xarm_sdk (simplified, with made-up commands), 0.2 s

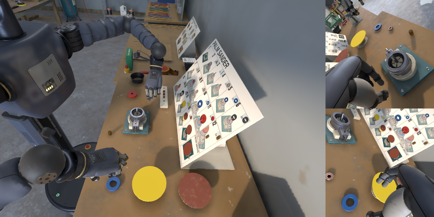R 443 -238 153, 0 0 -100, 64 77 0, 60, tips 15 9 124, 24 84 126, 6 84 125, -10 40 66, -22 39 59. L 466 177 119, 0 0 -100, -4 100 0, 3, tips 15 -34 125, 16 -60 126, 6 -43 74, -10 -40 66, -21 -39 59. Base. Camera 624 -430 656, -10 70 -70, 98 20 6
right.set_servo_cartesian([442.7, -238.2, 152.6, -180.0, -0.2, 140.0])
right.set_gripper_position(535)
right.move_thumb(15.2, 9.0, 124.4)
right.move_index(23.7, 84.4, 125.6)
right.move_middle(5.9, 84.4, 125.3)
right.move_ring(-9.7, 40.1, 65.8)
right.move_little(-21.6, 39.4, 59.0)
left.set_servo_cartesian([466.0, 177.4, 118.7, 180.0, -0.1, -177.6])
left.set_gripper_position(26)
left.move_thumb(15.5, -33.8, 124.7)
left.move_index(15.6, -60.0, 125.5)
left.move_middle(6.1, -43.5, 74.0)
left.move_ring(-9.7, -40.1, 66.0)
left.move_little(-21.1, -39.4, 59.2)
base.move(0.0, 0.0, 0.0)

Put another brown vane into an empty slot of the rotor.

right.set_servo_cartesian([442.7, -238.8, 152.3, -180.0, -0.3, 140.1])
right.move_thumb(15.3, 8.8, 124.4)
right.move_index(23.6, 84.9, 125.6)
right.move_middle(5.9, 84.6, 125.3)
right.move_ring(-9.8, 40.2, 65.7)
right.move_little(-21.4, 39.0, 58.2)
left.set_servo_cartesian([487.4, 230.2, 103.6, 180.0, -0.1, -173.6])
left.set_gripper_position(24)
left.move_thumb(15.4, -33.9, 124.7)
left.move_index(15.5, -60.0, 125.6)
left.move_middle(6.6, -43.7, 73.7)
left.move_ring(-9.8, -40.1, 65.5)
left.move_little(-20.8, -39.5, 59.3)
base.move(0.1, 0.0, 0.0)
